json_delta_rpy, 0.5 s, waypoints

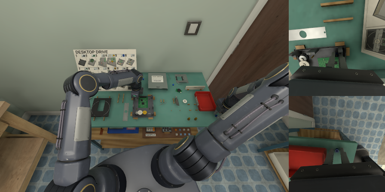R 257 -574 18, 0 0 -100, -100 8 0, 22. L 521 -92 21, 0 1 -100, 91 -42 0, 11. Base. Head -15 54. Camera 43 -21 724, 56 -15 -81, -26 -97 0

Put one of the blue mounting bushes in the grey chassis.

{"right": {"position": {"x": 0.1, "y": 0.6, "z": -2.2}, "grip": 0.00}, "left": {"position": {"x": 0.3, "y": 0.3, "z": -3.1}, "grip": 0.24}}
